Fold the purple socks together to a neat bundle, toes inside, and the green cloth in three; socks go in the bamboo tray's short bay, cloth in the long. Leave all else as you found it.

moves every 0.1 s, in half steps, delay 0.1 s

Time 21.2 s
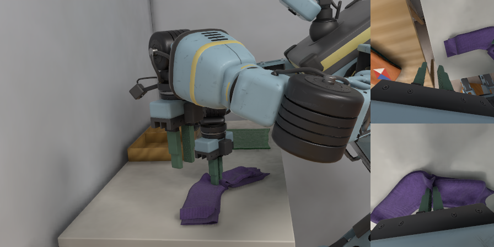C513 R513597506498600501563501577006e527542581 L496560435500600500559500581027e542528379

R490398527511500509500
R489392529510500511500e504424507
R487394532510500511500e510410511
R483398539509492510500e518410522
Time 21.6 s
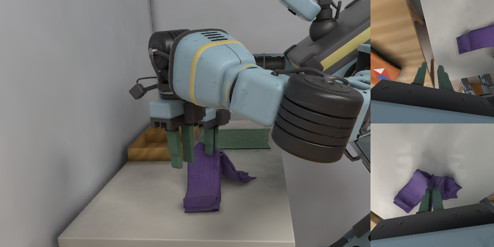C513 R511576511491599507563500577006e527528583 L496560435500600500559500581027e542527379

R480406547508482510500e523422530
R476416556506474511500e533424548
R473420564506468511500e535438556
R474424568506464511500e534460558
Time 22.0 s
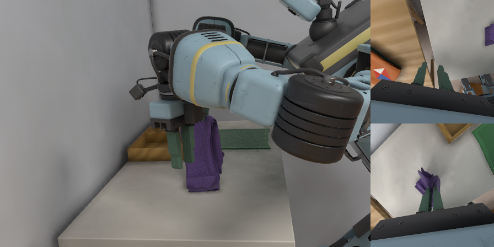C513 R507555521481598511553500584006e532510590 L496560435500600500559500581027e542528379

R474426568506464511500
R472428568506464511500
R471434571506466511500
R466450581504476507500
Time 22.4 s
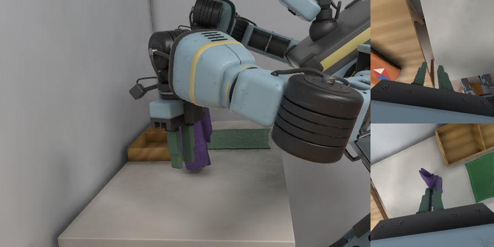C513 R501538536471595508529500596006e540503603 L496560435500600500559500581027e542528379

R462466590504486505500
R461486597e534512558
R460496602e533516554
R460500604500500500500e531518549
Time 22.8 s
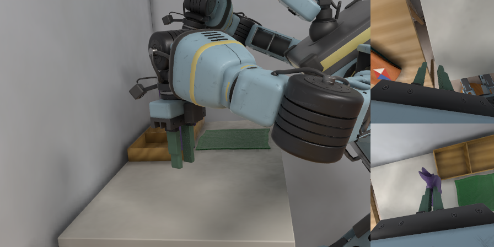C513 R493530555466594507517499599006e547505615 L496560435500600500559500581027e542528379

R460502604
R460502604
R460500602
R458498602
